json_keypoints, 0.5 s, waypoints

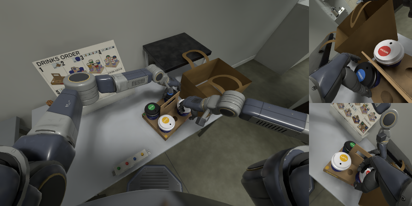R 393 -162 192, 0 0 -100, 75 66 0, 35, tips 15 20 124, 24 69 125, 7 70 125, -10 40 66, -21 39 60. L 577 -109 132, 2 0 -100, -50 86 -1, 96, tips 15 13 123, 24 -106 124, 6 -106 125, -10 -39 63, -22 -40 56. Base. Head 0 56. Camera 106 -2 721, 56 0 -83, 0 -100 0
{"right": {"points": [393.0, -162.1, 311.6, 372.1, -180.3, 191.6, 413.4, -144.2, 191.5], "thumb": [15.4, 20.0, 124.4], "index": [23.8, 69.3, 125.2], "middle": [6.6, 70.3, 125.0], "ring": [-9.5, 40.2, 65.9], "little": [-21.0, 38.7, 59.7]}, "left": {"points": [574.5, -108.6, 251.6, 547.9, -58.8, 130.9, 606.2, -159.0, 132.4], "thumb": [15.3, 12.5, 122.8], "index": [24.0, -106.4, 124.1], "middle": [6.2, -106.5, 125.0], "ring": [-9.8, -39.4, 63.0], "little": [-21.9, -39.8, 56.1]}, "base": [0.0, 0.0, 0.000], "head": [0.000, 0.978]}

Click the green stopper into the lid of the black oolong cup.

{"right": {"points": [350.8, -99.6, 294.4, 342.4, -116.1, 174.5, 359.2, -84.2, 174.3], "thumb": [15.9, 30.8, 122.5], "index": [23.3, 64.3, 124.4], "middle": [6.1, 65.5, 124.1], "ring": [-9.6, 40.3, 65.7], "little": [-20.9, 39.2, 58.7]}, "left": {"points": [559.2, -27.2, 287.5, 525.9, 19.4, 167.1, 595.3, -73.6, 167.8], "thumb": [15.2, 12.4, 122.6], "index": [23.9, -106.4, 124.1], "middle": [6.1, -106.9, 124.9], "ring": [-9.8, -40.4, 65.7], "little": [-21.9, -39.8, 58.4]}, "base": [-0.1, 0.0, 0.000]}
